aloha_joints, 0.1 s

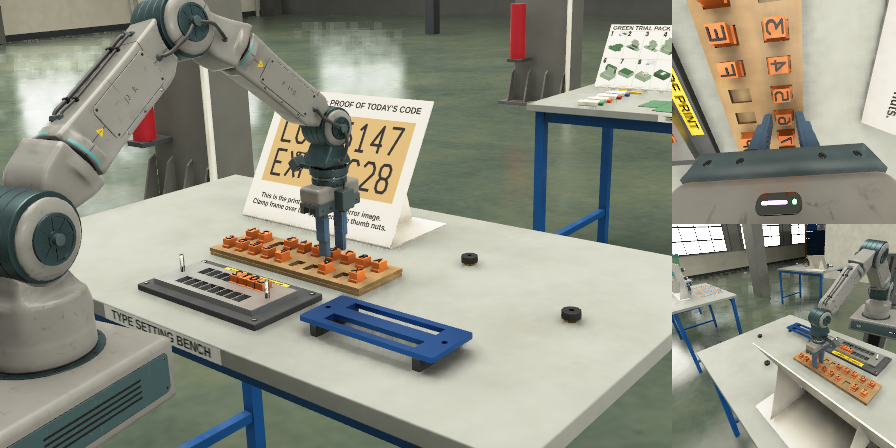R joints 0 48 -14 82 13 51 84, 651 -94 38, 0 0 -100, 98 -20 0, 33. Torso joints 539. Base. Camera -609 -857 535, 82 49 -29, 50 -86 -5
[0.003, 0.845, -0.244, 1.439, 0.231, 0.885, 1.459, 0.30, 0.539, 0.000, 0.000, 0.000]

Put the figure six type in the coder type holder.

[0.003, 0.850, -0.243, 1.441, 0.233, 0.877, 1.457, 0.30, 0.539, 0.000, 0.000, 0.000]
